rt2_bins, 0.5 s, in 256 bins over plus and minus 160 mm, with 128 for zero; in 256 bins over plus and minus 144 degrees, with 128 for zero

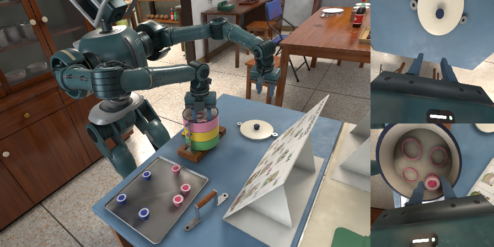R 452 18 146, 0 0 -100, 89 45 0, 42. L 582 312 163, 0 26 -97, -100 -1 0, 44. Base. Camera 899 -582 667, -55 61 -57, 79 61 -11

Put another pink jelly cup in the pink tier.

0 128 128 155 128 128 128 158 128 128 128 128 128 128 152 128 128 128
